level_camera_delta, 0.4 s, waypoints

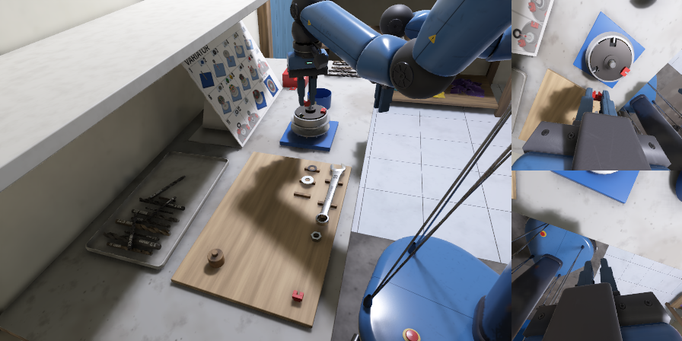R 319 452 820, 0 100 0, -17 0 99, 16. L 101 393 779, 0 100 0, 100 0 3, 17. Base. Camera 544, -6 62 78, 100 9 0

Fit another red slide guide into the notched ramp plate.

R500500500 L511511583501488500493 B500500500
